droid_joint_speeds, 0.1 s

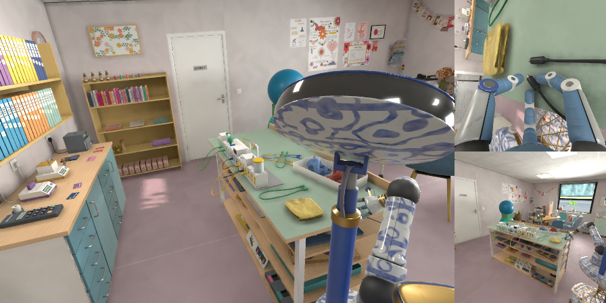R joints 26 42 0 83 -125 -79 -126, 594 -40 879, 20 80 -57, -14 -55 -82, 26, tips 0 -21 147, 19 9 146, -19 9 146. Torso joints 393. Base. Camera -547 278 1660, 90 23 -36, 22 -97 -8

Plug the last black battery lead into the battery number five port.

[0.01, 0.00, 0.00, 0.04, 0.01, 0.02, -0.04, 0.95, 0.000, 0.027, 0.000, -0.035, -0.018, 0.006, 0.035, -0.018, 0.006, -0.001, 0.000, 0.000, 0.00]
